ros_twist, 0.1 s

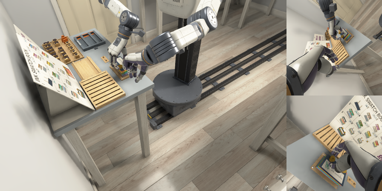R 615 53 875, 0 -1 -100, 100 -3 0, 32, tips 15 23 124, 24 70 126, 6 70 126, -10 40 66, -22 39 59. L 710 275 978, 27 -17 -95, 23 97 -11, 13, tips 15 -33 125, 24 -60 125, 7 -61 126, -10 -40 66, -21 -39 60. Base. Camera 1077 716 1467, -46 -51 -72, -69 72 -6

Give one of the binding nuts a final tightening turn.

right_twist: {linear: {x: 0.001, y: -0.010, z: -0.002}, angular: {x: 0.01, y: 0.02, z: 1.44}}
right_gripper: {position: 0.032}
right_thumb: {thumb_x: 0.000, thumb_y: 0.000, thumb_z: 0.000}
right_index: {index_x: 0.000, index_y: 0.000, index_z: 0.000}
right_middle: {middle_x: 0.000, middle_y: 0.000, middle_z: 0.000}
right_ring: {ring_x: 0.000, ring_y: 0.000, ring_z: 0.000}
right_little: {little_x: 0.000, little_y: 0.000, little_z: 0.000}
left_twist: {linear: {x: 0.000, y: 0.000, z: 0.000}, angular: {x: 0.00, y: 0.00, z: 0.00}}
left_gripper: {position: 0.014}
left_thumb: {thumb_x: 0.000, thumb_y: 0.000, thumb_z: 0.000}
left_index: {index_x: 0.000, index_y: 0.000, index_z: 0.000}
left_middle: {middle_x: 0.000, middle_y: 0.000, middle_z: 0.000}
left_ring: {ring_x: 0.000, ring_y: 0.000, ring_z: 0.000}
left_little: {little_x: 0.000, little_y: 0.000, little_z: 0.000}
cmd_vel: {linear: {x: 0.000, y: 0.000}, angular: {z: 0.00}}
